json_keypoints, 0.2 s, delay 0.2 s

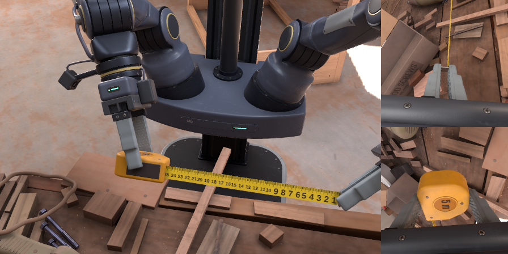R 651 -73 933, 53 34 -78, -83 0 -56, 70. L 686 232 940, 39 -72 -57, -83 0 -56, 10. Camera 1153 89 1408, -77 -13 -62, -18 98 2
{"right": {"points": [587.5, -113.7, 1026.7, 688.0, -72.7, 958.7, 614.1, -73.0, 908.2]}, "left": {"points": [639.0, 318.6, 1008.9, 673.4, 231.9, 932.0, 698.0, 231.9, 948.7]}}

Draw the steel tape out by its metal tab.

{"right": {"points": [586.7, -115.2, 1027.7, 683.2, -73.5, 957.2, 617.3, -73.4, 912.3]}, "left": {"points": [637.8, 270.9, 1009.8, 676.9, 184.8, 935.3, 693.4, 184.8, 946.6]}}
